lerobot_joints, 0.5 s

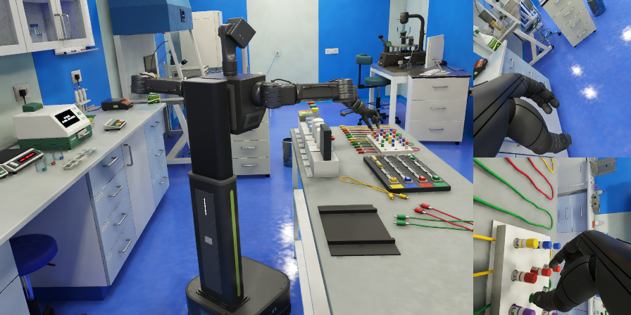R joints 89 40 -109 68 44 -67 46, 664 -391 76, -10 -56 -82, 98 -18 0, 23, tips 12 15 105, 12 64 105, 5 37 62, -8 34 55, -18 33 49. L joints 78 126 -87 133 56 -62 66, 281 533 138, 0 0 -100, -67 -74 0, 36, tips 13 -15 105, 20 -64 105, 6 -64 105, -8 -34 55, -18 -33 50. Torso joints 750. Base. Camera -1220 -1184 614, 69 64 -32, 66 -75 -6
{"right_j1.pos": 89.0, "right_j2.pos": 40.1, "right_j3.pos": -108.6, "right_j4.pos": 68.3, "right_j5.pos": 44.0, "right_j6.pos": -67.0, "right_j7.pos": 45.6, "right_grip.pos": 29, "right_thumb_x.pos": 12.3, "right_thumb_y.pos": 14.7, "right_thumb_z.pos": 104.8, "right_index_x.pos": 12.3, "right_index_y.pos": 63.9, "right_index_z.pos": 105.2, "right_middle_x.pos": 5.1, "right_middle_y.pos": 36.6, "right_middle_z.pos": 62.1, "right_ring_x.pos": -8.2, "right_ring_y.pos": 33.7, "right_ring_z.pos": 55.5, "right_little_x.pos": -17.6, "right_little_y.pos": 33.2, "right_little_z.pos": 49.5, "left_j1.pos": 78.3, "left_j2.pos": 126.1, "left_j3.pos": -87.2, "left_j4.pos": 133.1, "left_j5.pos": 56.3, "left_j6.pos": -61.8, "left_j7.pos": 66.1, "left_grip.pos": 45, "left_thumb_x.pos": 12.8, "left_thumb_y.pos": -15.1, "left_thumb_z.pos": 104.7, "left_index_x.pos": 20.0, "left_index_y.pos": -63.6, "left_index_z.pos": 105.5, "left_middle_x.pos": 5.7, "left_middle_y.pos": -63.5, "left_middle_z.pos": 105.2, "left_ring_x.pos": -8.1, "left_ring_y.pos": -34.3, "left_ring_z.pos": 54.9, "left_little_x.pos": -18.3, "left_little_y.pos": -33.1, "left_little_z.pos": 49.7, "t1.pos": 749.9, "forward.pos": 0.0, "left.pos": 0.0, "turn_left.pos": 0.0}

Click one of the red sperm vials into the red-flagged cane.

{"right_j1.pos": 88.9, "right_j2.pos": 40.0, "right_j3.pos": -108.7, "right_j4.pos": 68.0, "right_j5.pos": 44.0, "right_j6.pos": -66.8, "right_j7.pos": 45.7, "right_grip.pos": 27, "right_thumb_x.pos": 12.4, "right_thumb_y.pos": 17.2, "right_thumb_z.pos": 104.8, "right_index_x.pos": 12.2, "right_index_y.pos": 61.8, "right_index_z.pos": 105.1, "right_middle_x.pos": 5.0, "right_middle_y.pos": 36.8, "right_middle_z.pos": 61.5, "right_ring_x.pos": -8.2, "right_ring_y.pos": 33.7, "right_ring_z.pos": 54.9, "right_little_x.pos": -17.5, "right_little_y.pos": 33.2, "right_little_z.pos": 49.6, "left_j1.pos": 78.3, "left_j2.pos": 126.2, "left_j3.pos": -86.9, "left_j4.pos": 133.3, "left_j5.pos": 56.6, "left_j6.pos": -62.0, "left_j7.pos": 66.0, "left_grip.pos": 45, "left_thumb_x.pos": 12.6, "left_thumb_y.pos": -15.1, "left_thumb_z.pos": 104.9, "left_index_x.pos": 20.0, "left_index_y.pos": -63.6, "left_index_z.pos": 105.5, "left_middle_x.pos": 5.7, "left_middle_y.pos": -64.4, "left_middle_z.pos": 105.5, "left_ring_x.pos": -8.2, "left_ring_y.pos": -34.3, "left_ring_z.pos": 55.0, "left_little_x.pos": -18.1, "left_little_y.pos": -33.1, "left_little_z.pos": 49.7, "t1.pos": 744.5, "forward.pos": -0.1, "left.pos": -0.1, "turn_left.pos": 0.0}
